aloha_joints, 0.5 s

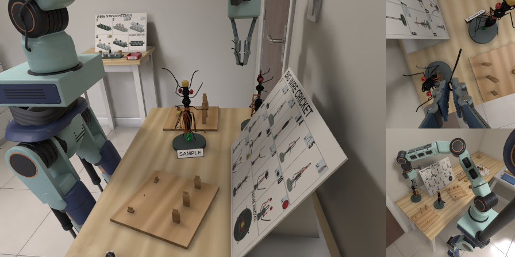R joints 14 52 55 80 -49 77 -39, 576 144 255, -1 -14 -99, -100 7 0, 8. Torso joints 426. Base. Camera 532 -727 489, -12 86 -49, 99 12 -5
[0.239, 0.912, 0.968, 1.394, -0.857, 1.336, -0.677, 0.06, 0.426, 0.000, 0.000, 0.000]

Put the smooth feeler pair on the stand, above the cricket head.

[0.172, 0.997, 0.925, 1.191, -0.871, 1.397, -0.764, 0.00, 0.426, 0.000, 0.000, 0.000]
